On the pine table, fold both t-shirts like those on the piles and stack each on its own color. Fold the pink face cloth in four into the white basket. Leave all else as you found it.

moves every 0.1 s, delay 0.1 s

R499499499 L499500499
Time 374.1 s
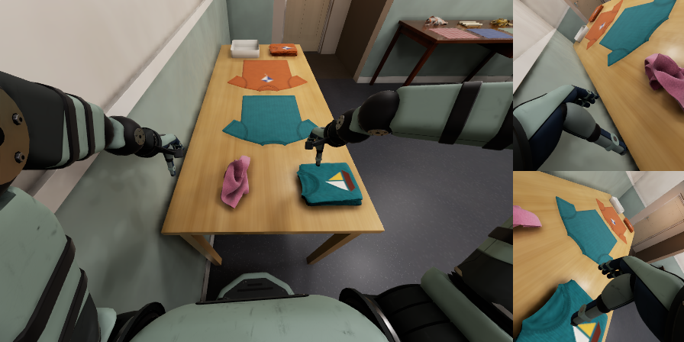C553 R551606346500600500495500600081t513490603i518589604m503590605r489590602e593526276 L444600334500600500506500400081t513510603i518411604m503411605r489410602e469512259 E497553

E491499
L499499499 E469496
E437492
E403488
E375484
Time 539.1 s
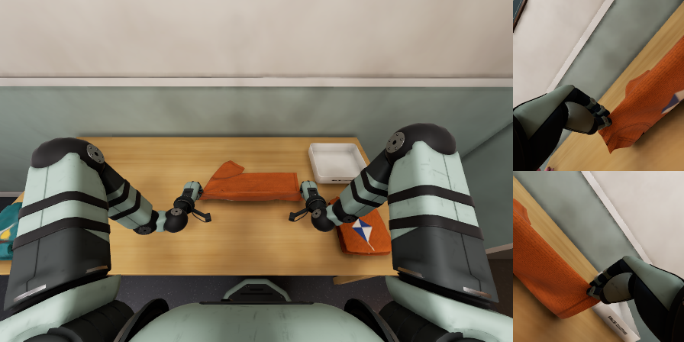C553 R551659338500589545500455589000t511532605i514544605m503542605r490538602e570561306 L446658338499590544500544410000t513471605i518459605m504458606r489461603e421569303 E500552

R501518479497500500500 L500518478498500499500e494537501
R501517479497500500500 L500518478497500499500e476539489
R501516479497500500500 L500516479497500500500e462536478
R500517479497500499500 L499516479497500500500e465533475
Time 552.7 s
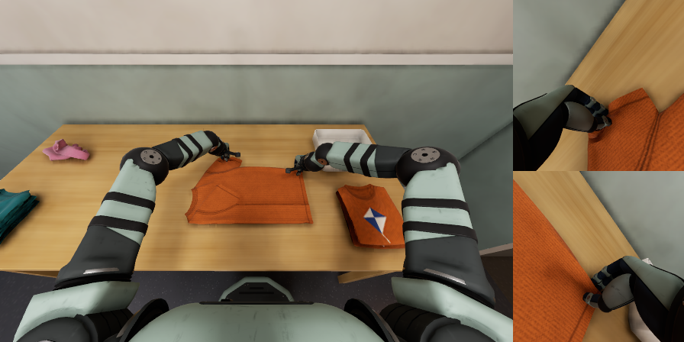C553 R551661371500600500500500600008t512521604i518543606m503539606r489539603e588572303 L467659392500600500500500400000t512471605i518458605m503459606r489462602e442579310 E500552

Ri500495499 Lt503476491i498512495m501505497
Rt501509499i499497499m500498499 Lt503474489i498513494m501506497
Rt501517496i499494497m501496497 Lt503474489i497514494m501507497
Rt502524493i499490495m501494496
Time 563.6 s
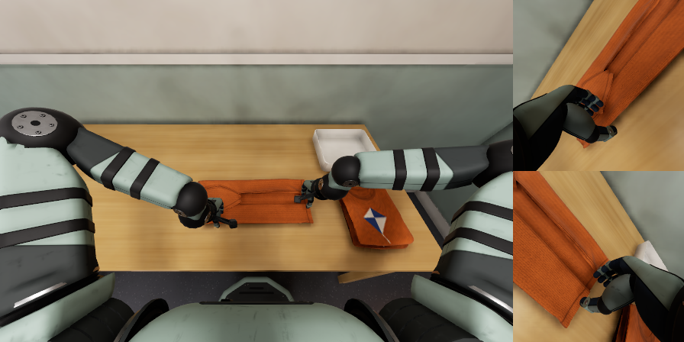C553 R550645325501598482498518598039t513513604i517565605m503565605r489565602e602556289 L471645309500599483499483401039t513487604i517435605m503434605r490434602e425548298 E500552

R500498496502491500500t500510499i500495499m500497499 L509495511501509500500
R500498495502487501500t500502500i500498500m500498500r500498500 L514494515502512500500t500495500m500501500
R500498495502484501500t500503500i500498500m500498500 L518494519502514499500t499500500m500501500
R500498494502482501500t501510498i500494499m500496499 L521494520502515499500t500496500i500503500m500501500
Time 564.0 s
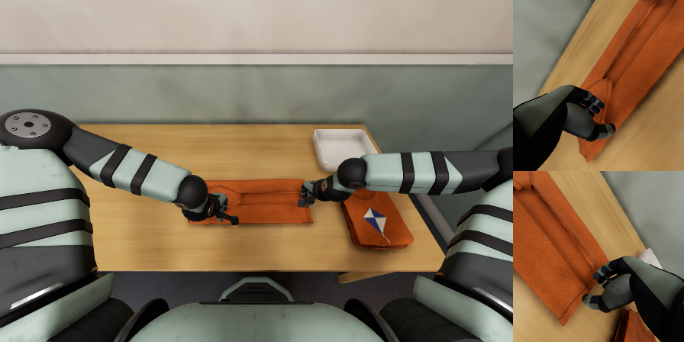C553 R550645324502599484484516597030t513519604i517562605m503562605r489561602e608557285 L476643314498599485486485402031t513482604i517439605m503438605r490439602e423549298 E500552

R500498494503482501500t500499500i500501500m500499500 L522495520502516499500t500501500i501500500e496510503
R500498494503482501500i500500501 L523496519503516499500
R500498494502482501500i500502501 L524497518503516499500i500499500
R499499494502482501500e514512486 L525497518503516499500
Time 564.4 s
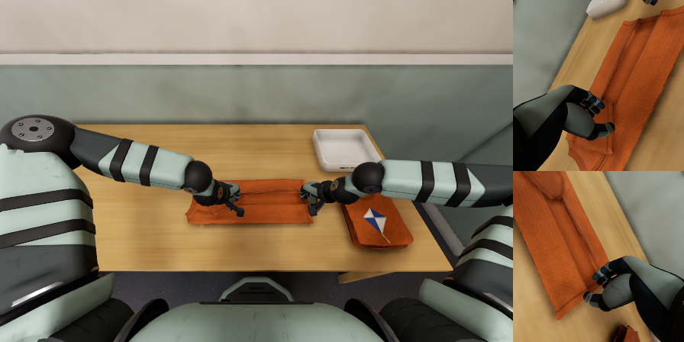C553 R550645322504599489459512590029t513520604i517561605m503561605r489561602e614561279 L485641323496599489465488407030t513482605i518440605m503439605r490439602e423552299 E500552

R500499494503482501500 L526497518502516499500
R500499494503482501500 L527498517502516499500
R499498495502482501500 L528499517502516499500
R499499496502482501500 L528500516502516499500
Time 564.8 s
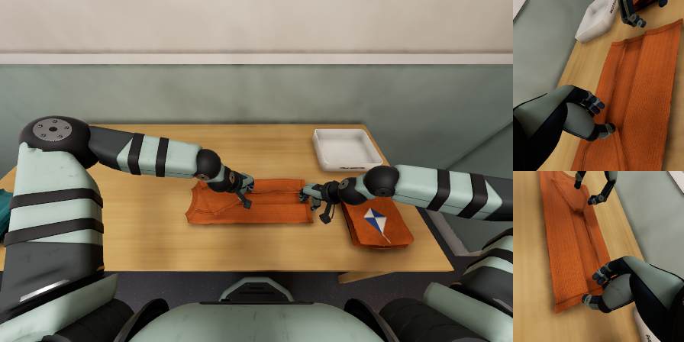C553 R550644320505600494434508575030t513518604i517560605m503561605r489561602e618564273 L498640332495600493441491419030t513482605i517440605m503439605r490439602e428555302 E500552

R500500496502482501500 L529499516502516498500
R500500495502482502500 L532500516502517498500
R500501495501482502500 L535501516502517498500
R500502495501482501500 L537503516501518498500e528516510
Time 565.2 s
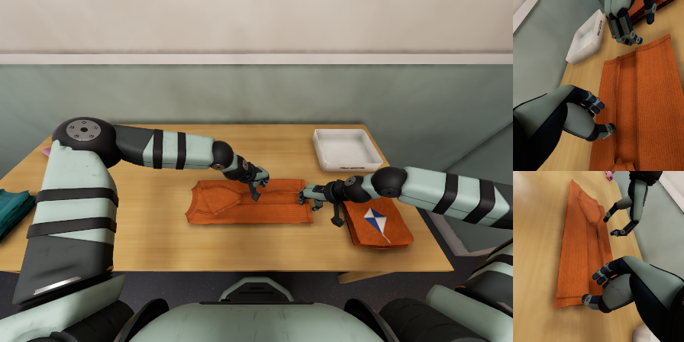C553 R550644318504600497419505558030t513518604i517560605m503561605r489561602e621566270 L509640338495600496426494434030t513482605i517440605m503439605r490439602e437557305 E500552

R499502496501482501500 L539504516501518498500
R499503496501482502500 L540505515501518497500
R499504496500482502500 L541507514501518498500
R500505496500482502500 L541508513501518498500
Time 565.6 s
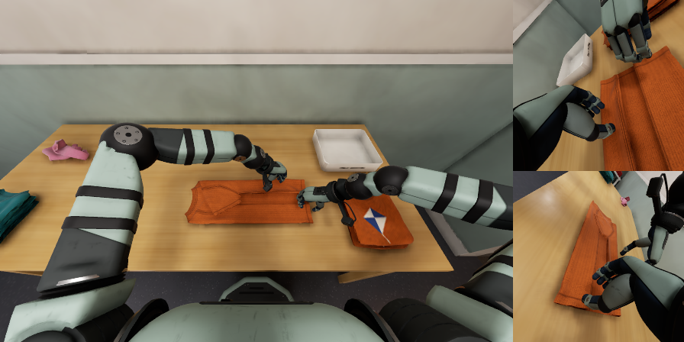C553 R550646317502600499405502532030t513518604i517560605m503561605r489561602e620567271 L528643346497600498409497458031t513482605i517440605m503439605r490439602e451564308 E500552

R500506496501482501500 L540509511502518498500
R499508497501483501500 L536511510502517498500
R498511497501485501500 L532513507501515498500
R499514498500488501500 L527516505500512498500
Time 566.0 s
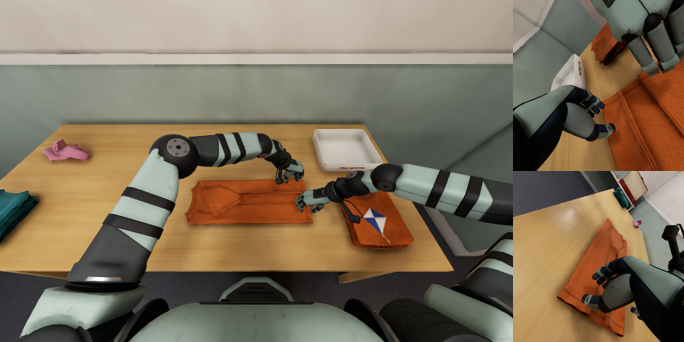C553 R550649316500600500401500510030t513518604i517560605m503561605r489561602e618567275 L542647350499600500402499480030t513482605i517440605m503439605r490439602e469573307 E500552

R499513498500492500500 L519515503500508499500
R499510498500496500500 L512512501501505500500
R499506498e499506503 L505507500501503500500
hold
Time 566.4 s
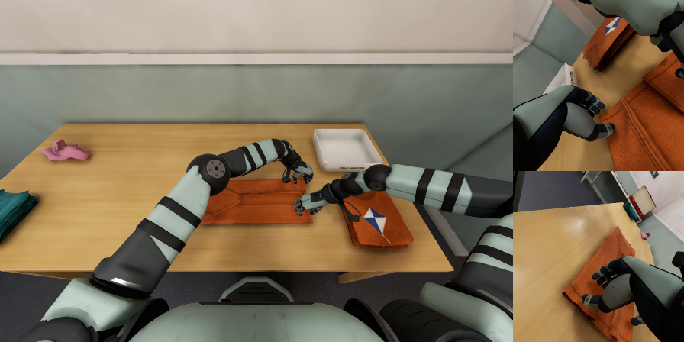C553 R550654315499600500400499500030t513518604i517560605m503561605r489561602e616568277 L550653352500600500400500491030t513482605i517440605m503439605r490439602e479581303 E500552

L498499499
hold
hold
hold
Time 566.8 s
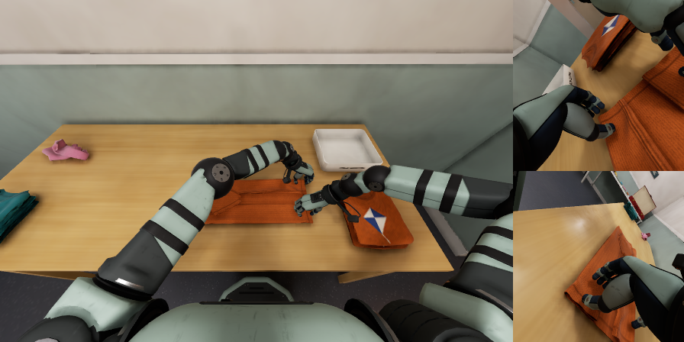C553 R550654316499600500400499500030t513518604i517560605m503561605r489561602e616569277 L550653352500600500400500491030t513482605i517440605m503439605r490439602e479581303 E500552

L498499498
R498499500
hold
hold
hold
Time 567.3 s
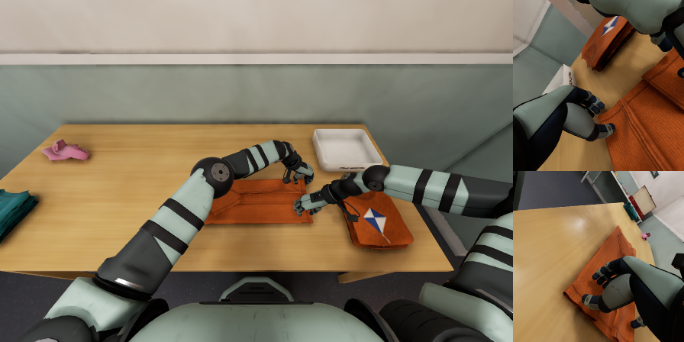C553 R549654316499600500400499500030t513518604i517560605m503561605r489561602e616569278 L550653352500600500400500491030t513482605i517440605m503439605r490439602e479581303 E500552

hold
R499504498500499500500 L497503498
R499508497 L496508498
R499510497 L496511498
R499510498500500499500 L497510498
R498510498 L497510497
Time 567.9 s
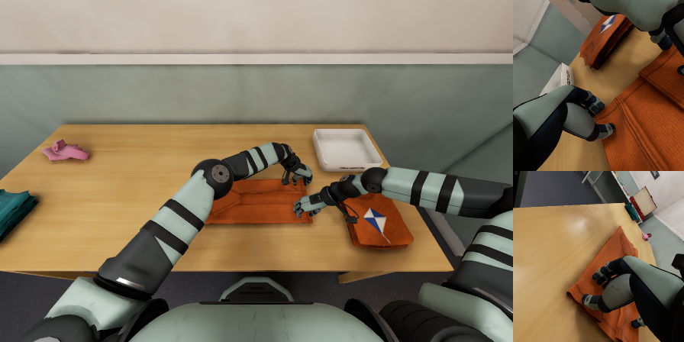C553 R549658315500600500400500499030t513518604i517560605m503561605r489561602e615570279 L549658352500600500400500491031t513482605i517440605m503439605r490439602e479583303 E500552

R498510497 L497509498
R499508497 L497507498
R500506498
R500505499 L497505498499499500500
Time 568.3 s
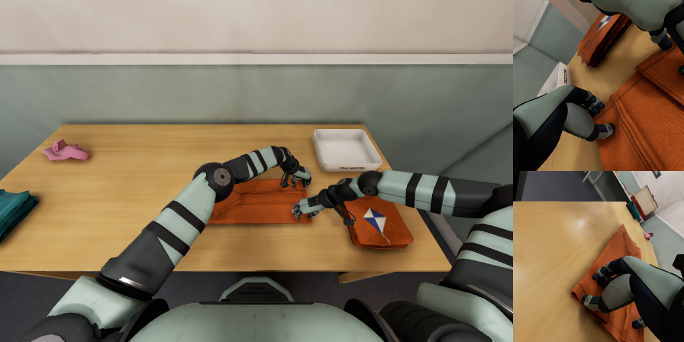C553 R549661316500600501400500499031t512517604i517560605m503560605r489561602e615571281 L549659352501600501400501491030t512482604i517439605m503439605r490439602e479585304 E500552

R500504499t501502500 Lm501500501
Rt501502501i501502500 L498504498
R500503498 Lt501500500i501500500
Rm500501501 L498504498
R500503498500500500500
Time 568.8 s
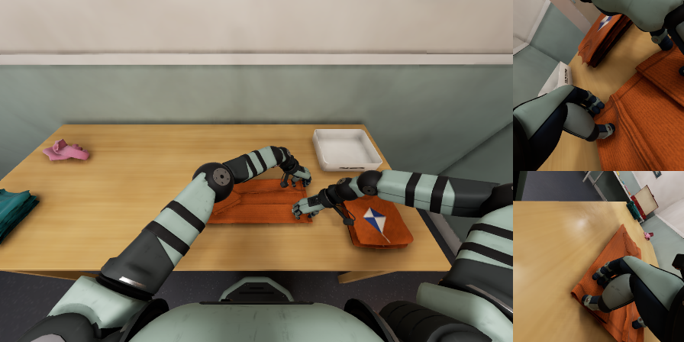C553 R549660315500600501400500499031t512517605i518561605m503560605r489561602e615571281 L549659352501600501400501491030t513482604i518439605m504440605r490439602e479585304 E500552

Rt501503500 L497503498
Lm500499500
Rt502503500i500501501
Li499501500
Rt501505499i499500500m500498500r500498500 Lt500499500m499501500r500501500
R500503498t500507500i500496500m500495500r500495500 Lt500496500i500505500m499504500r500504500
R500502498i500494500m500495500r500495500 L498504498
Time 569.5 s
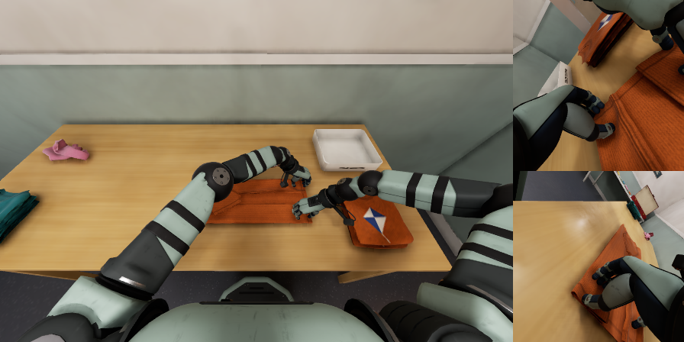C553 R549660315500600501400500499027t512520605i518560605m503559605r489559602e615571280 L549659352501600500400501491029t513481604i518440605m503440605r490440602e479585304 E500552

Rm500494500r500495500 Lt500496500m500504500r500504500
R500503499t501506500i500494500m500494500r500495500 L498503498t500496500i500505500m500504500r500504500
Rt501507500i500493500m500494500r500495500 Lt500496500i500505500m500504500r500504500
Rt501508499i500493499m500494499r500495500 Lt500496500i500505500m500504500r500504500
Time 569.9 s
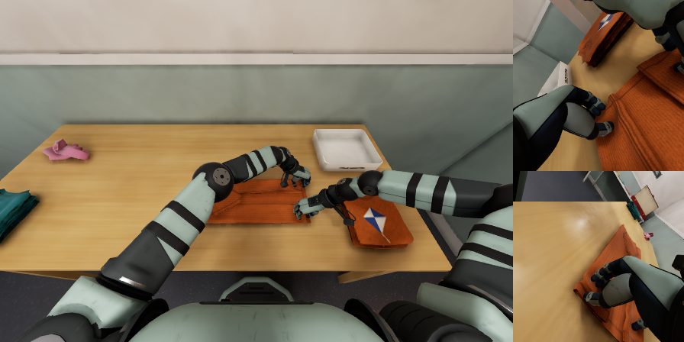C553 R549660315500600501400500499015t512525605i518553606m503552606r489552602e615571280 L549659352501600500400501491020t513478605i518445605m503446605r490446602e479585304 E500552

Rt500508499i500493499m500494499r500495500 L498504498t500495500i500505500m500504501r500504500
Rt500508499i500493499m500494499r500495500 Li500506500m500504501r500504500
Rt501503500m500495500r500494500 Lt500495500i500506500m500505500r500504500
Rt501501500i500494500m500495500r500494500 L497504498t500494500i500507500m500506500r500504500
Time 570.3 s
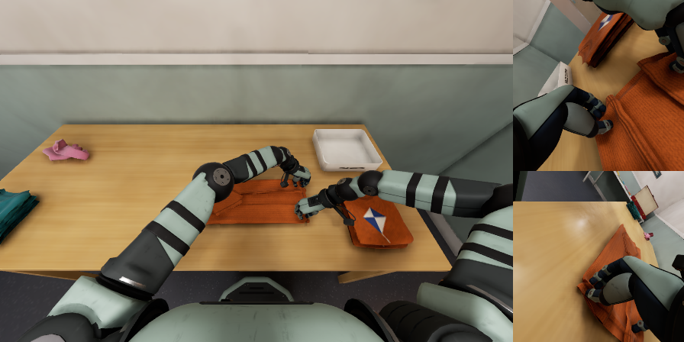C553 R549660315500600501400500499006t512529605i518548606m503547606r489547602e615571280 L549659352501600500400501491013t512475605i518449606m503449605r490450602e479585304 E500552

Ri500494500m500494500r500494500 Lt500494500i500507500m500506500r500504500
Rt501501499i500493499m500494499r500494500 L497504498t500493499i500508499m500505500r500504500
Ri499493498m500493499r500495499 Lt500492499i500509498m500506500r500505500
Rt501509498m500497498 L497504498t500496499i500508497m500506499r500505500
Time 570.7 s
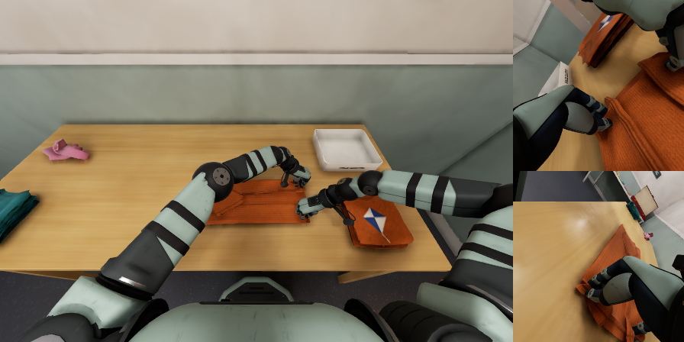C553 R549660315500600501400500499003t512527605i518543606m503543606r489540603e615571280 L549659352501600500400501491005t512473605i518455606m503455606r490455602e479585304 E500552

Rt502518495i499492497m501496497 Lt501495499i499504499m500501500r500505500
Rt503525491i499488495m501495496 Lt502486496i498508497m501503498r500505500
Rt503526490i498487494m501493496 Lt503477492i498512495m501505497r500504500
Rt503526490i497487494 Lt503473489i498515493m501507496
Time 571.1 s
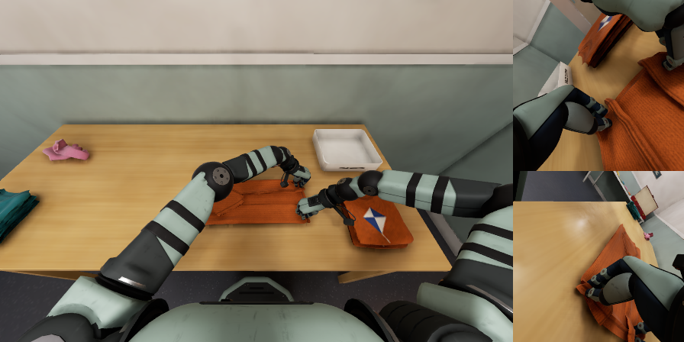C553 R549660316500600501400500499000t512528605i522540605m503543605r489539602e615571280 L549659352501600500400501491002t512471605i518457606m503456605r490460603e479584304 E500552

L498503498
L498503498i498514494m500506497
Ri500486494
Rm501492496 L498504498
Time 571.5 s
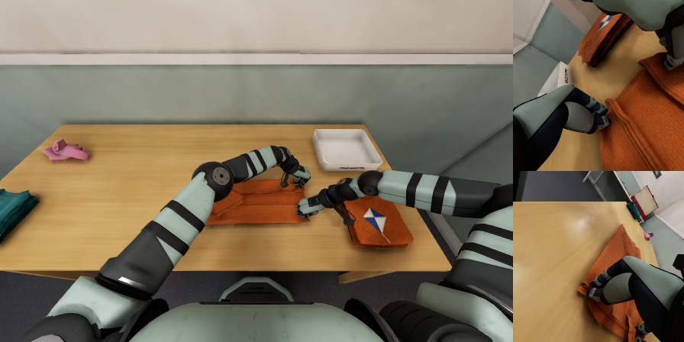C553 R549660315500600501400500499000t510529605i515541605m503543605r489539602e615571280 L549659352501600500400501491000t511471605i516458605m503457604r489461603e479584304 E500552

hold
hold
hold
Rt505526489
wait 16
R500498498 L498499499
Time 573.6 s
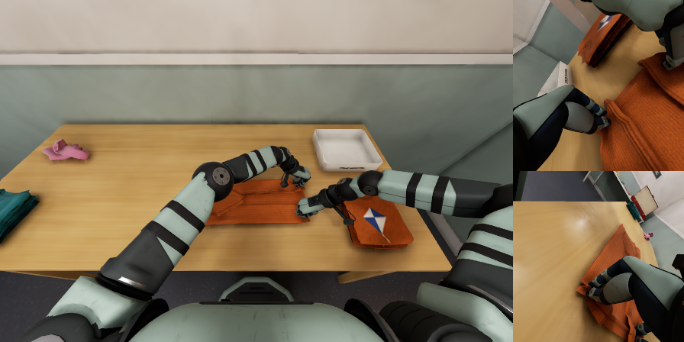C553 R549660315500600501400500499000t510529605i516541605m505543605r489539602e615571280 L549659352501600500400501491000t511471605i515458605m503458604r489461603e479584304 E500552

R499492498 L497493498
R498484498 L495484498
R495475498499500500500 L493475499500501500500
R492470498 L491470499
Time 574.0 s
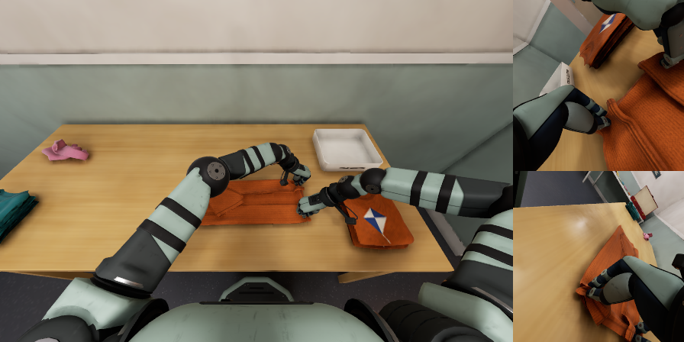C553 R548654314500600500400500499000t510529605i516541605m505542605r489539602e616568278 L547653352500600500400500491000t511471605i515458605m503458604r489461603e475579305 E500552

R490469498 L490469498
R487470498 L487470498500500501500
R484470498 L484470498
R481471498 L481471498
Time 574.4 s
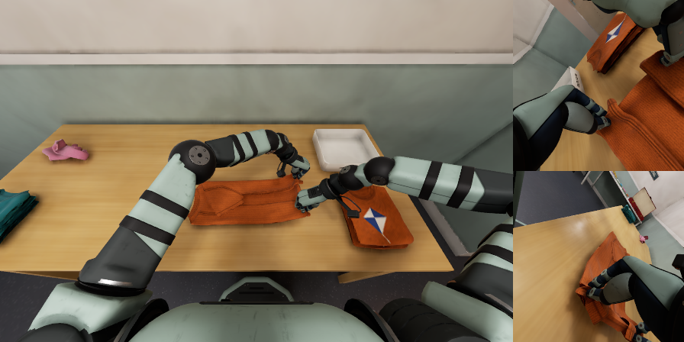C553 R542640314500600500400500499000t510529605i516541605m505542605r489539602e615562277 L542639351499600500400499491000t511471605i515458605m503458604r489461603e469568306 E500552

R480472498 L479472499
R478474499 L478474499
R477476498 L477476499
R476478498e488491510 L476477498
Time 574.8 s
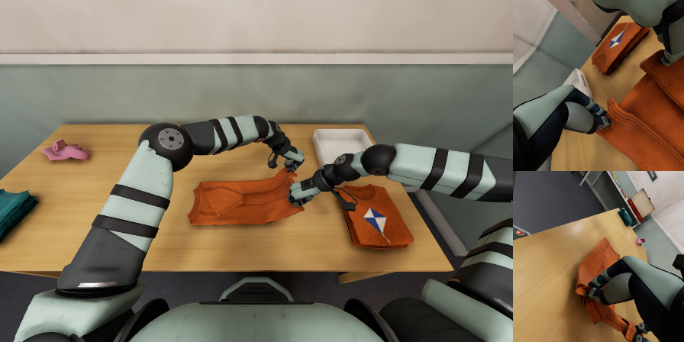C553 R535631314500600500400500499000t510529605i516541605m505542605r489539602e611556279 L534630351499600500400499491000t511471605i515458605m503458604r489461603e460559306 E500552

R475478498e486491511 L474478498
R473480498e483491513 L472479498
R471482498 L471482499e475491497
R470485498 L470484499
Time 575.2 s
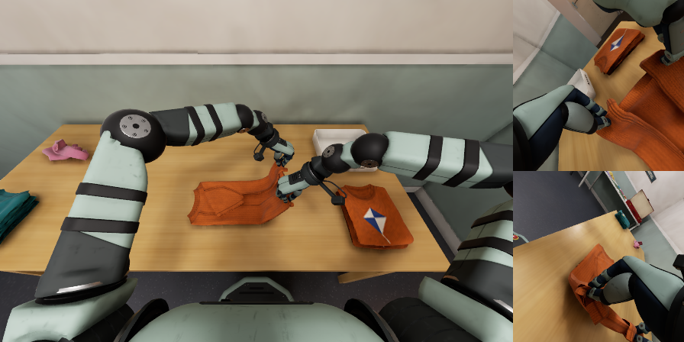C553 R523622314500600500400500499000t510529605i516541605m505542605r489539602e606552284 L522621351500600500400500491000t511471605i515458605m503458604r489461603e449552305 E500552

R469487498 L469487499
R468489498 L468489499
R468490498500500500500 L468490498
R468492498 L467492498
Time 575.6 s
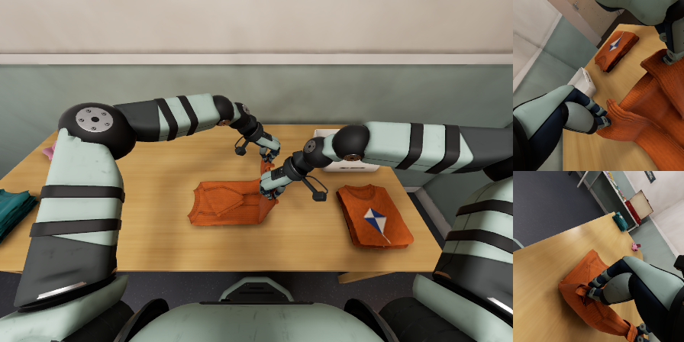C553 R510618314500600499400500499000t510529605i516541605m505542605r489539602e597548289 L509617351500600500400500491000t511471605i515458605m503458604r489461603e439548302 E500552

R467493498 L467494499
R467496498 L467496499
R467499498 L467499498
R468502498e471503515 L468502498
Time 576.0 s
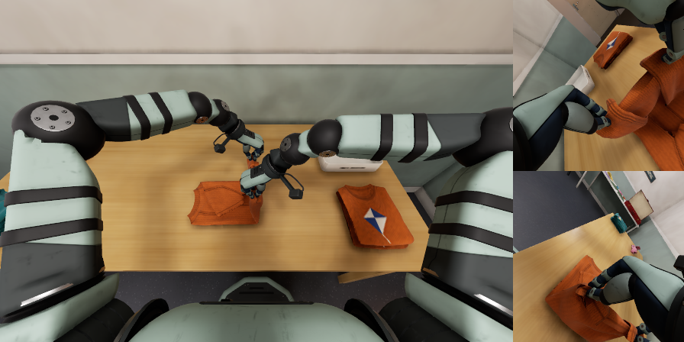C553 R496617314500600499400500499000t510529605i516541605m505542605r489539602e585545295 L496616350500600500400500491000t511471605i515458605m503458604r489461603e429546299 E500552

R468505498 L467504499
R468507499 L468506499
R468508498 L468508498e481507495
R469509498 L469510498
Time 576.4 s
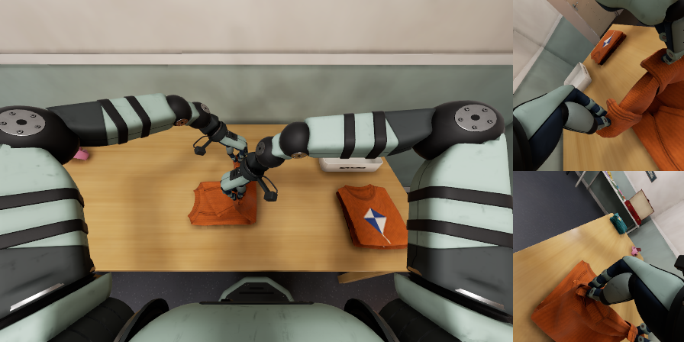C553 R483620313500600499400500499000t510529605i516541605m505542605r489539602e573547300 L482619350500600500400500491000t511471605i515458605m503458604r489461603e421547296 E500552

R471511498 L471511499
R472514498 L471514499
R473516498 L472516498
R474518498 L474518498
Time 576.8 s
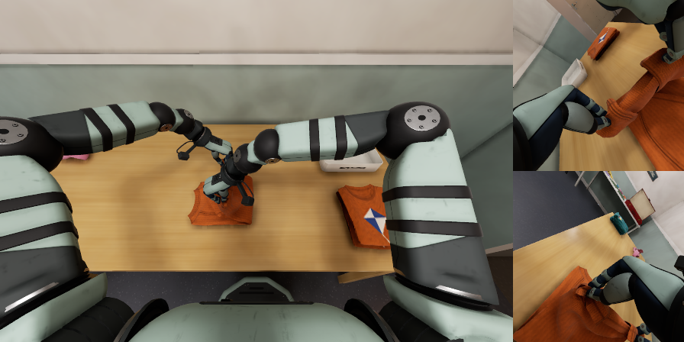C553 R473625313500600499400500499000t510529605i516541605m505542605r489539602e561550303 L472624350500600499400500491000t511471605i515458605m503458604r489461603e414550293 E500552

R475520498 L475520499
R477522498 L477521499
R479522499e476521505 L479522499
R480524498 L480524498
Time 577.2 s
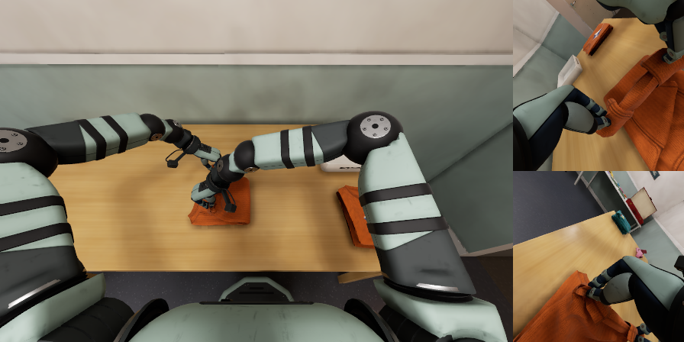C553 R462634313500600500400500499000t510529605i516541605m505542605r489539602e550556306 L462633350500600499400500491000t511471605i515458605m503458604r489461603e411554293 E500552

R481525498 L481525498
R483527498 L482527498
R485528499 L484527499
R487526499 L488527499
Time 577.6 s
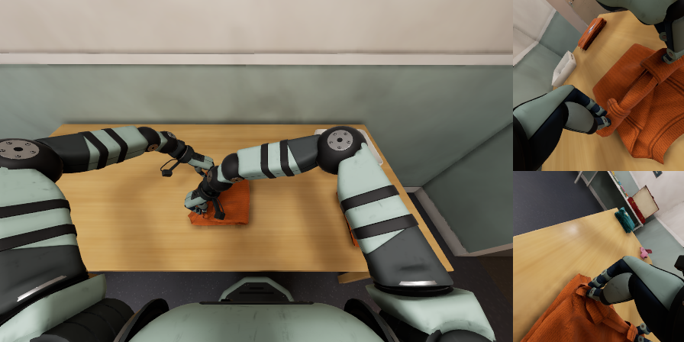C553 R455645313500600499400500499000t510529605i516541605m505542605r489539602e541565306 L454645350500600499400500491000t511471605i515458605m503458604r489461603e409560293 E500552

R490524499 L491524499
R494519499 L494518498
R497513499 L496512499
R499506498 L499506499
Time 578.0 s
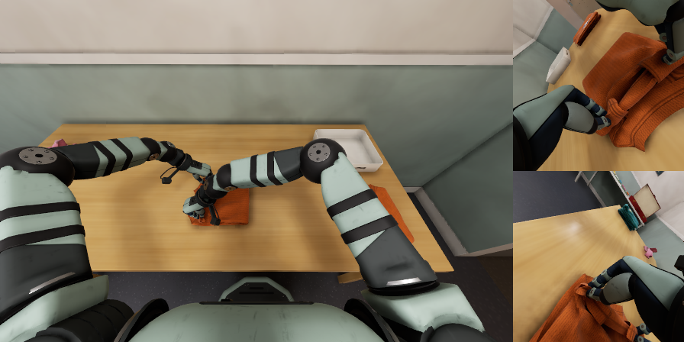C553 R451654313500600500400500499000t510529605i516541605m505542605r489539602e537571306 L451653350500600499400500491000t511471605i515458605m503458604r489461603e409565294 E500552

hold
R501499499
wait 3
R502499499 L502499499
R503499499 L503499499
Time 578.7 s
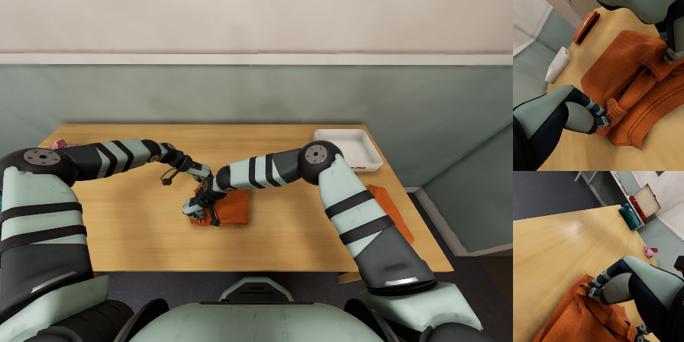C553 R451654313500600500400500499000t510529605i516541605m505542605r489539602e537571306 L451654350500600499400500491000t511471605i515458605m503458604r490461603e409565295 E500552

hold
hold
R501500499
hold
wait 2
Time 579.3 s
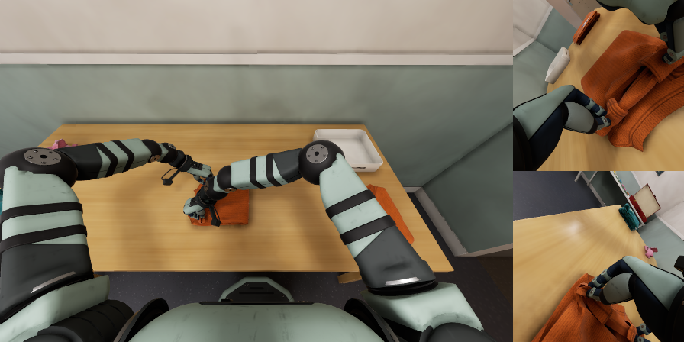C553 R452654313500600500400500499000t510529605i516541605m505542605r489539602e537571306 L451654350500600499400500491000t511471605i515458605m503458604r490461603e409565295 E500552

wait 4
R499500499t504523491i500489495m499494497r500501501 L500499499t504477491i501512495m501503499r500499500
R497500499t503510496i501502500m499504500r499509502 L498500499t503490496i502501499m500494501r499492501
R495501499t502493499i501516501m499516500r500521501 L495500499t501507499i502484501m500483501r499477502
R493501499t502486499i501522500m499520500r499524501 L493500499t500515499i500480500m500480500r500480500
R491500499t502481500i500521499m499518499r500517499 L491500499501499500500t500518500i500479499m500483500r501485499
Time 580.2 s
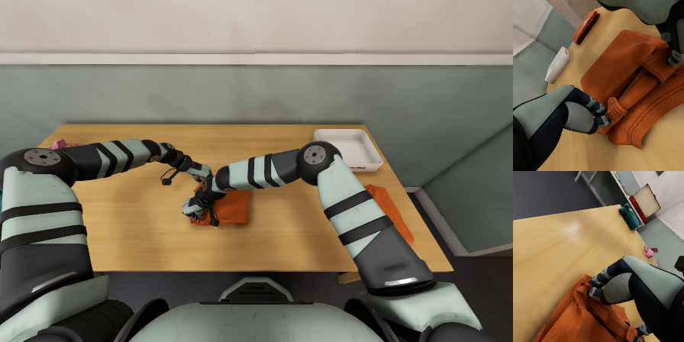C553 R450655313500600500400500499008t512529604i517549606m504551605r488552603e534572305 L449654350500600499400500491009t513471604i517451606m503448605r488448604e408565294 E500552

R491500499t501488500i500512499m500509499r501508499 L491500499t500512500i500489499m500492500r501492498
R491500499500501500500t500496500i500504500m500503500 L491499499t500504500
R491500498 L491499499
R491499499i500499500 L491499499i500501500
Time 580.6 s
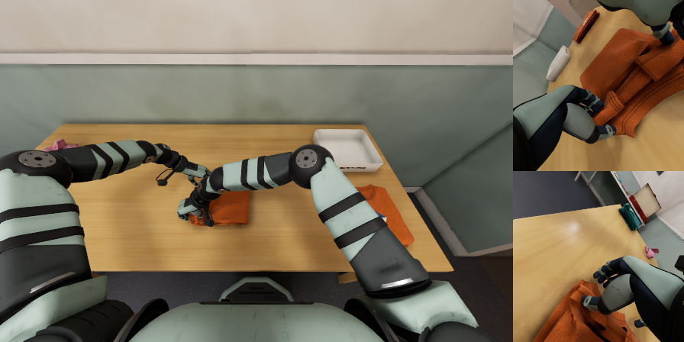C553 R446655313501600500400501500037t513514604i518565605m503564605r489564603e531573304 L445654350500600500400500490037t512486604i517436605m503436605r489436602e407565293 E500552

R492499499 L491499499
R495499499 L493499499
R497499499 L496499499
R499499499 L499499499
